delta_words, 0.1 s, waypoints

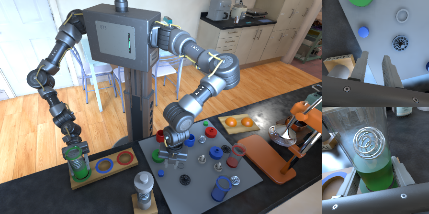R -324 775 451, 41 35 -84, -90 0 -44, 56. L 79 704 444, -1 100 1, 99 1 -13, 28. Base. Camera 835, 3 65 76, 100 -5 0

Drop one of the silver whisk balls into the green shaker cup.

R right 0 tipright 1 close 10 L right 57 down 38 near 1 ccw 6
